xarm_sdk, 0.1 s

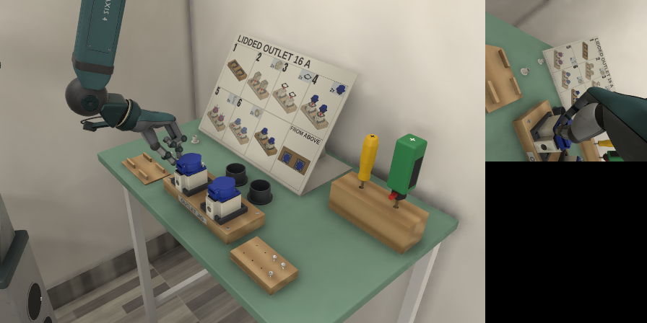R 188 -383 99, -20 -39 -90, 70 -70 15, 0, tips 15 37 125, 16 58 126, 6 44 72. Base. Camera -639 -424 608, 84 -11 -54, -13 -99 1
arm.set_servo_cartesian([187.6, -382.6, 99.0, 170.7, 24.5, 40.8])
arm.set_gripper_position(0)
arm.move_thumb(15.2, 37.4, 124.7)
arm.move_index(15.8, 57.8, 125.7)
arm.move_middle(5.9, 44.0, 72.4)
base.move(0.0, 0.0, 0.0)

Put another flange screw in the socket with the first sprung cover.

arm.set_servo_cartesian([186.7, -382.4, 98.9, 170.7, 24.4, 40.8])
arm.set_gripper_position(13)
arm.move_thumb(15.2, 34.5, 124.7)
arm.move_index(15.8, 60.3, 125.8)
arm.move_middle(5.9, 43.9, 72.2)
